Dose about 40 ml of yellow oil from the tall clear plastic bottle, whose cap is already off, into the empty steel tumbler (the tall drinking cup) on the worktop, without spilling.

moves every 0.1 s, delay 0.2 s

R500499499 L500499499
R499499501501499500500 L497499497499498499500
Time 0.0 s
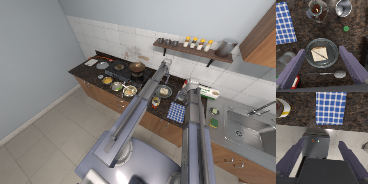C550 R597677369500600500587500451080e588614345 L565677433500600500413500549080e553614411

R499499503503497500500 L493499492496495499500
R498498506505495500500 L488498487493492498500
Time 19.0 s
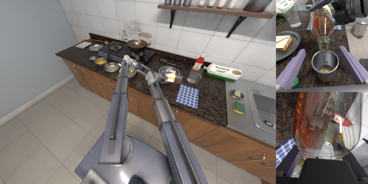C550 R571642412581541542515416553074e525616361 L526642426586540470467500406080e472616420

hold
hold
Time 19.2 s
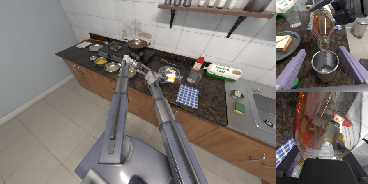C550 R571642412581541542515416553074e525616361 L526642426586540470467500406080e472616420

hold
hold
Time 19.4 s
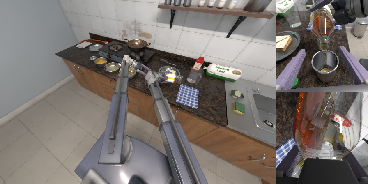C550 R571642412581541542515416553074e525616361 L526642426586540470467500406080e472616420

hold
hold
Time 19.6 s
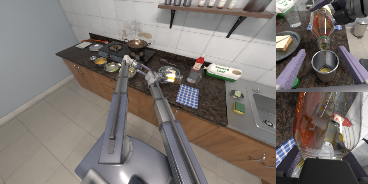C550 R571642412581541542515416553074e525616361 L526642426586540470467500406080e472616420

hold
hold
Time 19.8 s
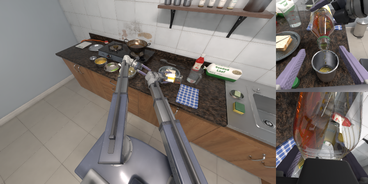C550 R571642412581541542515416553074e525616361 L526642426586540470467500406080e472616420

hold
hold
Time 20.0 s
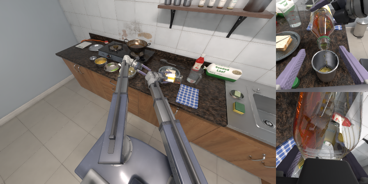C550 R571642412581541542515416553074e525616361 L526642426586540470467500406080e472616420

hold
hold
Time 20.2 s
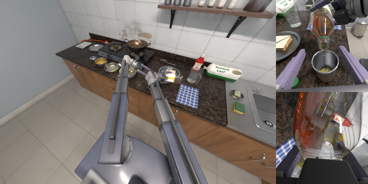C550 R571642412581541542515416553074e525616361 L526642426586540470467500406080e472616420

hold
hold
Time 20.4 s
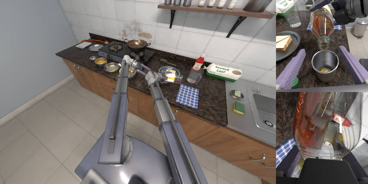C550 R571642412581541542515416553074e525616361 L526642426586540470467500406080e472616420

hold
hold
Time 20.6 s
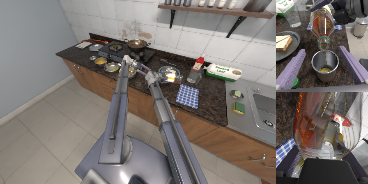C550 R571642412581541542515416553074e525616361 L526642426586540470467500406080e472616420

hold
hold
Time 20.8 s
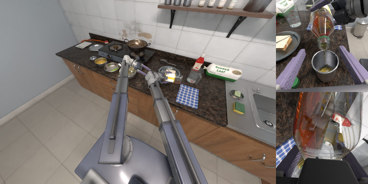C550 R571642412581541542515416553074e525616361 L526642426586540470467500406080e472616420

hold
hold
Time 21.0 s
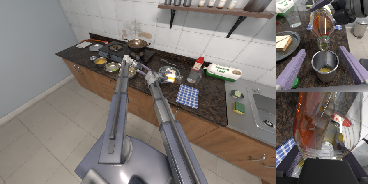C550 R571642412581541542515416553074e525616361 L526642426586540470467500406080e472616420

hold
hold
